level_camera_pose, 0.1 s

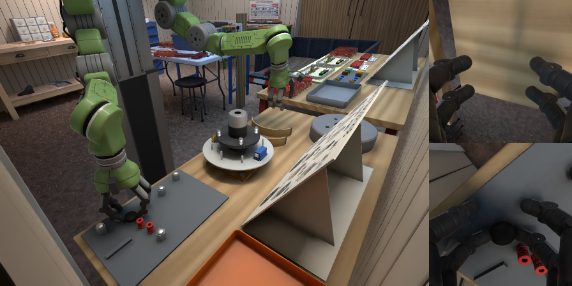R -233 435 400, 0 100 0, 97 0 22, 42, tips 18 -29 147, 18 29 146, -18 22 146, -18 -18 144. L 257 359 883, 22 94 26, -61 34 -72, 60, tips 19 38 146, 18 -38 146, -18 -38 146, -18 38 147. Base. Camera 450, -3 53 85, 100 5 0
R442609350500600500597500522042t500500500i500500500m500500500r500500500 L564590471522594526439534428060t500500500i500500500m500500500r500500500 B500500500

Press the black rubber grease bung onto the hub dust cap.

R443606351500600500597500522042m500493498r500508497 Lt500499500i500499500
